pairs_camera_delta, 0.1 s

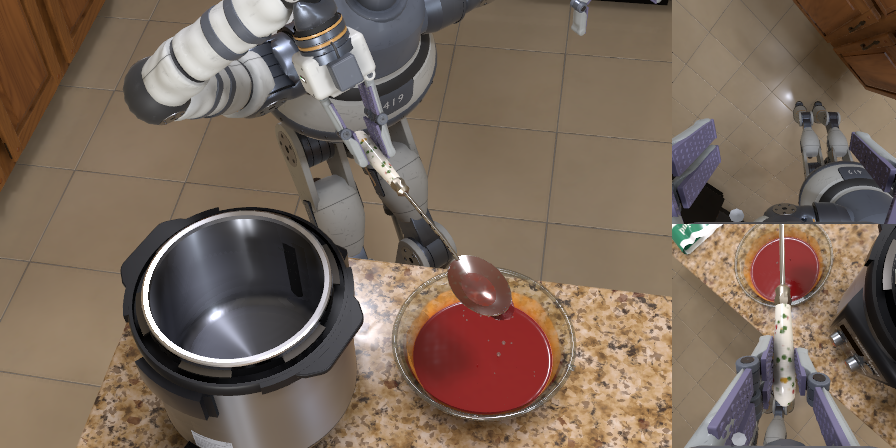R 42 -98 1302, 38 80 47, -86 49 -14, 20. L 402 -305 1496, 8 63 77, -84 46 -30, 120. Camera 1200, -8 -64 -77

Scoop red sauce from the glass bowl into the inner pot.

R: position x=-57 y=-51 z=-14 rotation rx=+0.1 ry=+9.7 rz=+12.1 grip=-20 | L: position x=+0 y=-1 z=+0 rotation rx=-0.1 ry=+0.0 rz=+0.0
